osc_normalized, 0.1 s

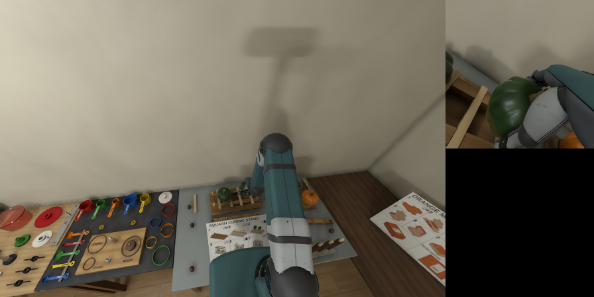R 557 -38 152, 5 -1 -100, 99 -10 5, 92, tips 15 -2 124, 21 106 121, 5 103 126. Base. Camera 23 167 1033, 73 -6 -68, -8 -100 0

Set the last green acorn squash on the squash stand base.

[0.001, 0.008, -0.031, -0.004, 0.003, 0.006, -0.60, 0.000, 0.000, 0.000, 0.000, 0.000, 0.000, 0.000, 0.000, 0.000, 0.000, 0.000, 0.000]
